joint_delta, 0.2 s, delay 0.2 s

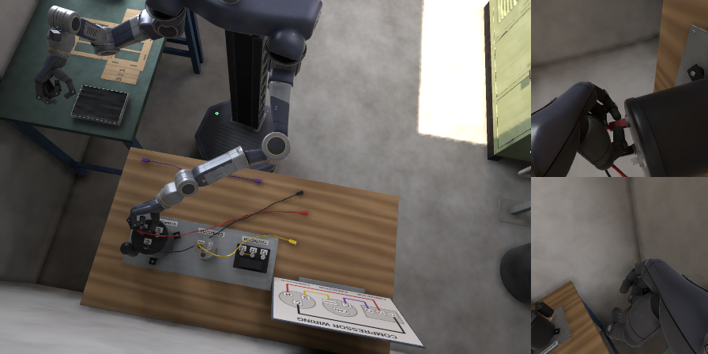R joints 68 65 -30 108 62 -92 68, 499 -362 346, 51 57 -64, 74 -67 0, 13, tips 17 27 107, 18 67 108, 6 44 74, -10 40 66, -21 39 59. L joints 12 80 -90 55 49 -17 -35, 760 -22 154, 87 10 -47, -14 99 -5, 3, tips 15 -35 105, 18 -60 109, 7 -46 62, -10 -43 56, -22 -42 51. Torso joints 543. Base. Camera 823 381 1360, -31 -8 -95, -37 93 5

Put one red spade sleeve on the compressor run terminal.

R500500500501500500500499t500500500i500500500m500500500r500500500l500500500 L502498499502499501500506t501504500i500496499m500501503r500501502l500500500 B500500500
